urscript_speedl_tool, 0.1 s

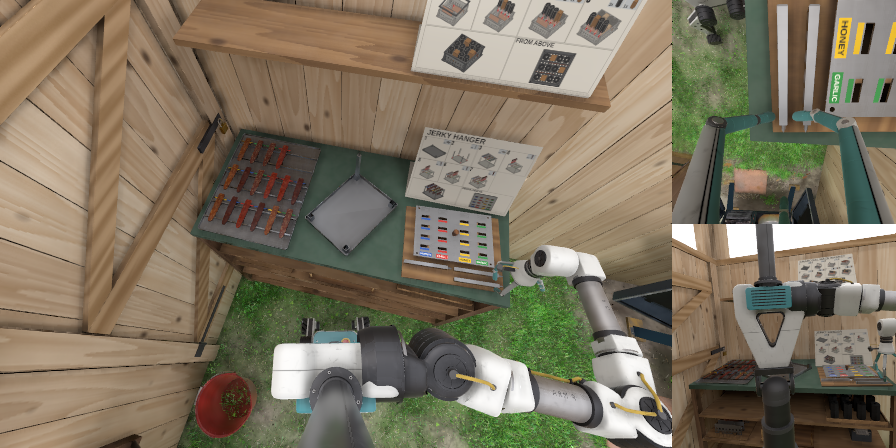R 591 1048 235, 0 100 0, 64 0 77, 108, tips 0 -22 199, 19 11 200, -119 69 177. Base. Camera 1087, -1 91 42, 100 1 0

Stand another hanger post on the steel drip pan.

speedl(in_tool([0.001, -0.001, 0.033, 0.00, 0.00, 0.00]), a=5)
rq_move(97)
set_thumb([0.000, 0.000, 0.000])
set_index([0.000, 0.000, 0.000])
set_middle([0.000, 0.000, 0.000])
set_base([0.000, 0.000, 0.00])
